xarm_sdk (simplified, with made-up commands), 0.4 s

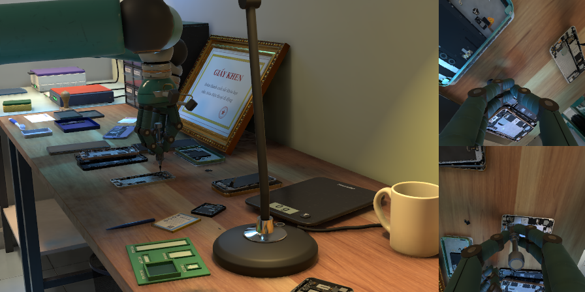R 510 -76 77, 0 0 -100, -99 -14 0, 5, tips 0 -10 145, 12 11 146, -12 12 146. L 549 66 34, -28 -12 -95, -70 -65 29, 0, tips 0 6 145, 12 -4 146, -12 -3 146. Base. Camera 71 -1256 391, 43 87 -25, 90 -45 -2
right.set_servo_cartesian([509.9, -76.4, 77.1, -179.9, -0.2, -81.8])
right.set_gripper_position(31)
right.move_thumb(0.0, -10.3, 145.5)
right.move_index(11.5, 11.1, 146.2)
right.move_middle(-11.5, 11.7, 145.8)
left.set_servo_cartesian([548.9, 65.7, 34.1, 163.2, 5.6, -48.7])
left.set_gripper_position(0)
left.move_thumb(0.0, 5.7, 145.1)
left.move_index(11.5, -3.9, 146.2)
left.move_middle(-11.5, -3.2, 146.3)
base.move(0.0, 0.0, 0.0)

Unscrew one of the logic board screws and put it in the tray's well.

right.set_servo_cartesian([508.0, -79.1, 77.0, -179.8, -0.1, -129.2])
right.set_gripper_position(0)
right.move_thumb(0.0, 9.7, 135.5)
right.move_index(11.5, -3.9, 139.2)
right.move_middle(-11.5, -4.3, 138.8)
left.set_servo_cartesian([549.0, 65.5, 33.8, 163.2, 5.6, -48.7])
left.move_thumb(0.0, 3.9, 144.4)
left.move_index(11.5, -2.4, 145.4)
left.move_middle(-11.5, -1.6, 145.9)
